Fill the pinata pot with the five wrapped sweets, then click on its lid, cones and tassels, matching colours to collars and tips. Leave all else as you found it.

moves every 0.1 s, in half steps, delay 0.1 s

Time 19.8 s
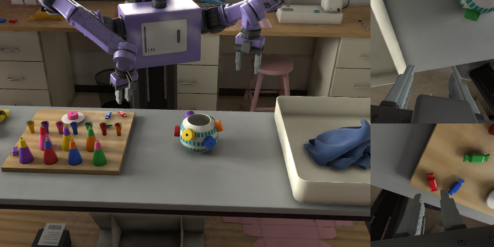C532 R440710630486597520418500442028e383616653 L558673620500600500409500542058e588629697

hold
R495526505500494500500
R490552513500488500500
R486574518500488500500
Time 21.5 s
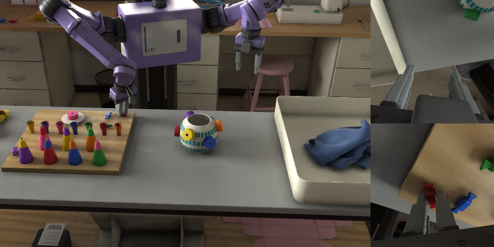C532 R437726633485597519422500438016e384621647 L558673620500600500409500542058e588629697

R525420477496500498500e495476526
R540406469494500497500
R563406460495502495500
R583412450493502495500
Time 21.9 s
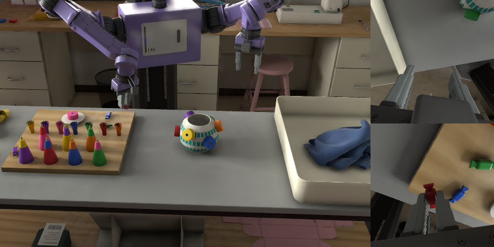C532 R443712629486598516422499438016e385616650 L558673620500600500409500542058e588629697

R598426442493502493500
R609438437493502493500
R613448435493504493500
R617456434493504493500
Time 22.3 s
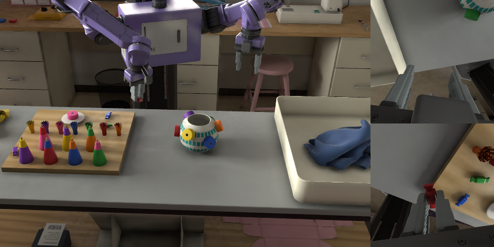C532 R460701619489599513421499439016e398613647 L558673620500600500409500542058e588629697

R619464432491504493500
R622470430491502493500
R622474428491502491500
R622480428491504491500
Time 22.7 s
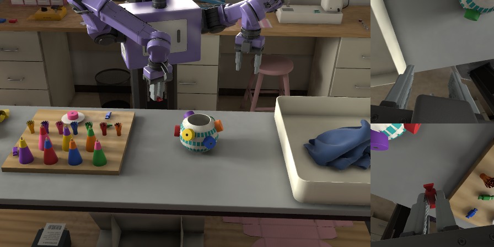C532 R480695607493599509420499440016e415614643 L558673620500600500409500542058e588629697

R622484427491504493500
R622488428491504493500
R618496430491502493500
R611506433489502493500
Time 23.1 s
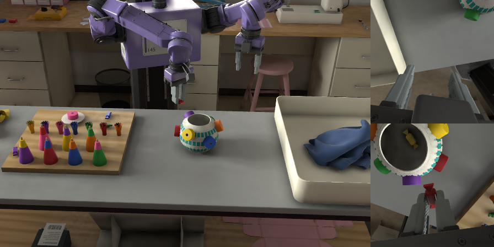C532 R500692596497600504419500442016e433621639 L558673620500600500409500542058e588629697

R590524445491502493500
R566536458493502495500
R538534472494502497500
hold
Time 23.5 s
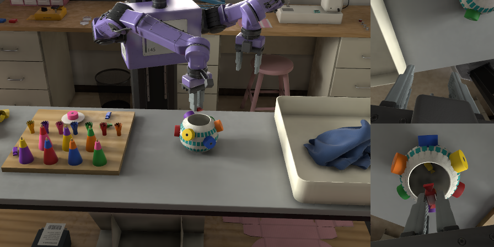C532 R513696588500600501418500442016e446632638 L558673620500600500409500542058e588629697

hold
R500502498
hold
hold
R500530500
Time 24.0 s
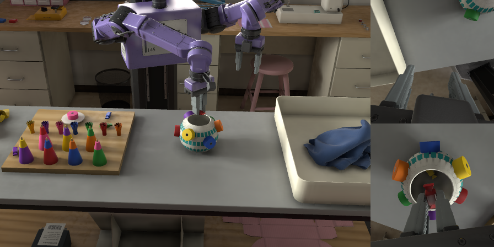C532 R514698588500600500418500443016e447632638 L558673620500600500409500542058e588629697

R500558500
R500580500
R500584500
R500584500500500498500
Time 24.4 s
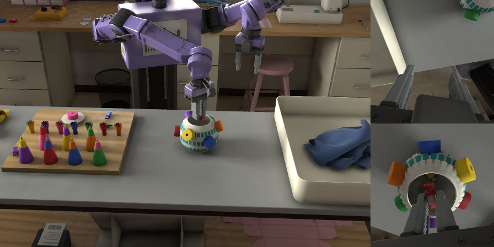C532 R514707587500600500418500443016e447636636 L558673620500600500409500542058e588629697

R500582500
R500576500
R500566500500500500512
R500544500
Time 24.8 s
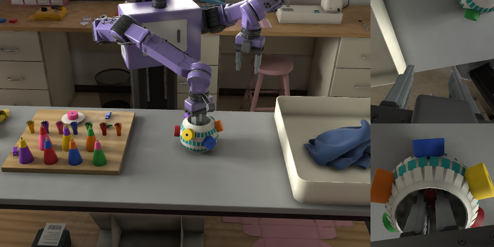C532 R514720587500600500418500443019e448642634 L558673620500600500409500542058e588629697

R500522500
hold
hold
hold
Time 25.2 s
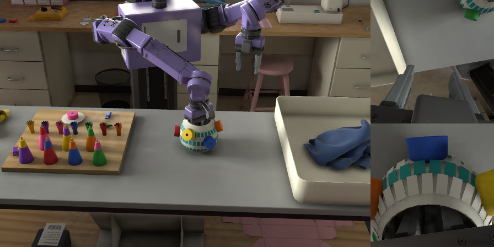C532 R514724587500600500418500443028e449643634 L558673620500600500409500542058e588629697

R500464500
R500426500
R498388500500502500500
R489374505504504502500
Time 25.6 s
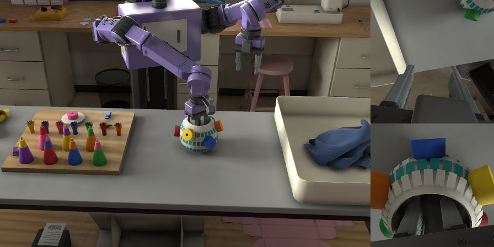C532 R514715587500600500418500443028e448639635 L558673620500600500409500542058e588629697

R464380512509514505500
R435398522517526508500
R403426532523534513500
R382448540526538515500
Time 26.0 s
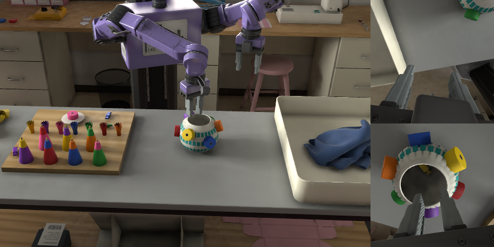C532 R505697590497600507412501453028e441629637 L558673620500600500409500542058e588629697

R369468548526540515500
R363482551524538515500e396452507
R360496555522536517500
R360506557518534516500
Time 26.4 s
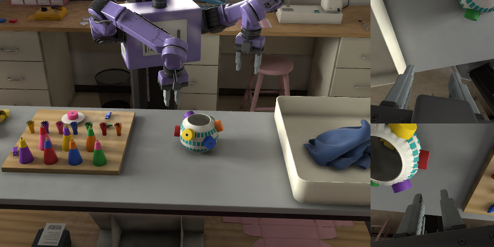C532 R483693598492597521404498473028e425620638 L558673620500600500409500542058e588629697

R362514559514530516500
R365520562510528515500
R367524564506524515500
R369528566502522512500
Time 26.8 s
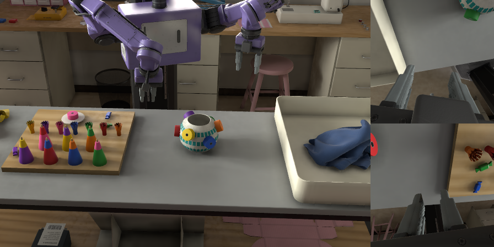C532 R461695607489595528401491489028e408614643 L558673620500600500409500542058e588629697

R371532567497520512500
R373534569495518511500
R378538570493514509500
R389540567493512509500
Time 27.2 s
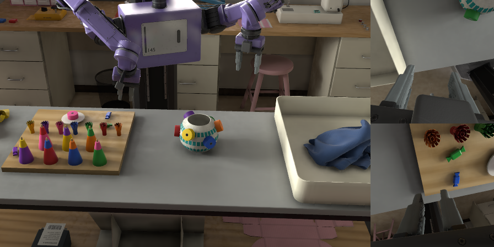C532 R440700618486595527401486500028e391611653 L558673620500600500409500542058e588629697

R410548559493508505500
R433552550
R460542533
hold
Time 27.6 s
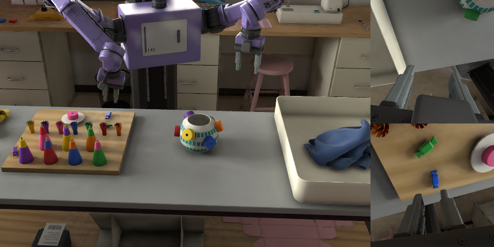C532 R427708627485596525401484504028e380612659 L558673620500600500409500542058e588629697

hold
hold
hold
hold
R493526505
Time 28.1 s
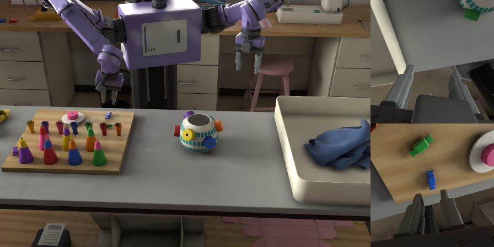C532 R427709627485596525401483504028e380612659 L558673620500600500409500542058e588629697

R490552513502500502500
R488574519
R487580521
R488568519
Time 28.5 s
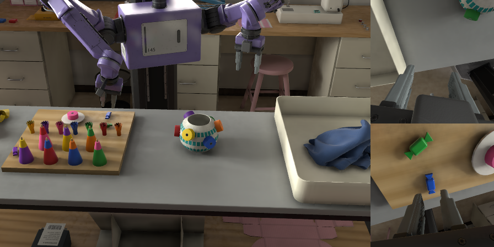C532 R425718629484595526402482504028e380615655 L558673620500600500409500542058e588629697

R492550515
R495528509
hold
R500504502
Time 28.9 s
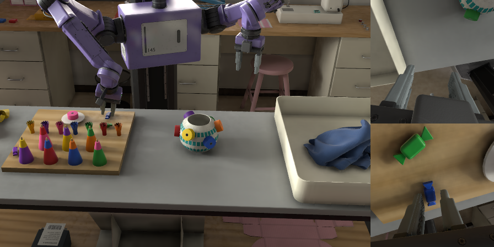C532 R424726631484595526402482504028e381618652 L558673620500600500409500542058e588629697

R500502500500500500485
hold
hold
R500500500
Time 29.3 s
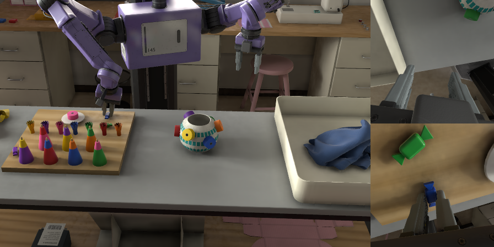C532 R424726632484595526402482504017e381618652 L558673620500600500409500542058e588629697

R500496498
R505472493498500500495e493494511
R512444483
R536426466496496498500
R562422451495492495500
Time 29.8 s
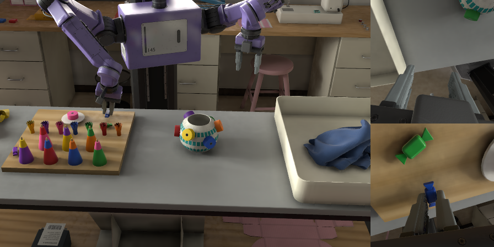C532 R425721630484596525402483504017e380616655 L558673620500600500409500542058e588629697

R588428438493490493500
R607436431493488493500
R618446428491488491500
R624452429491486491500
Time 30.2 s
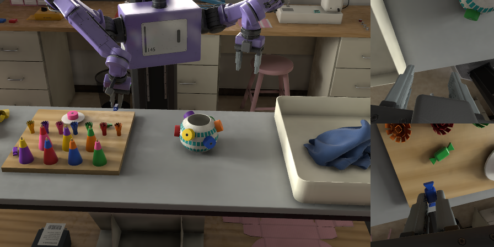C532 R439709620486597520401486499017e391612651 L558673620500600500409500542058e588629697

R625456431491486491500
R629458433489486491500
R631462436489486491500
R633466436489486489500
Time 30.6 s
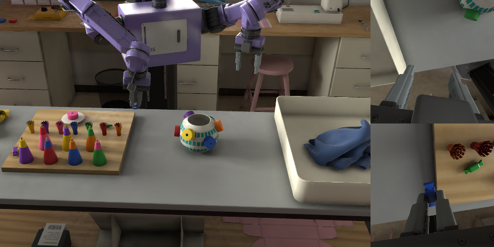C532 R460701608489598514401490492017e406613645 L558673620500600500409500542058e588629697

R635468438489488489500
R634472440489488491500
R636476442489488491500
R638480445489486491500
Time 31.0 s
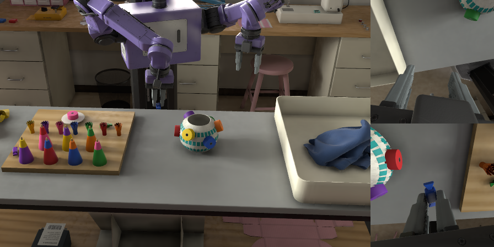C532 R482696598493599508401494485017e423617640 L558673620500600500409500542058e588629697

R637486449489486491500
R631494454491488491500
R611514463491490493500
R586528474493492493500
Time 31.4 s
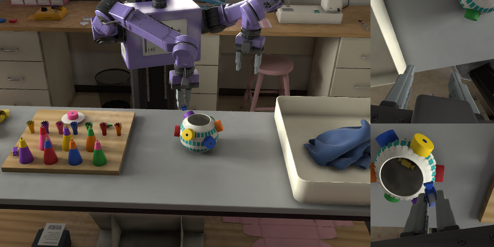C532 R504694590497600503403498477017e442627638 L558673620500600500409500542058e588629697

R552528484
hold
hold
R500502498498500500500
